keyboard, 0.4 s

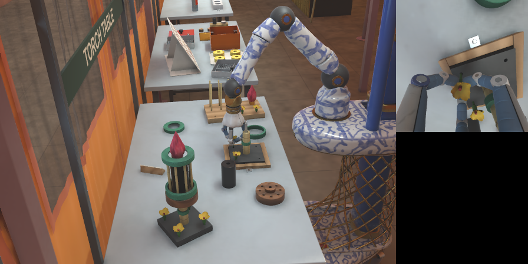R 97 935 1568, -1 100 1, 66 1 -75, 8, tips 0 -15 132, 9 5 132, -9 5 132. Base. Camera 985, -3 49 87, 100 6 0

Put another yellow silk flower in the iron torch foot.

> f6 s1 x8
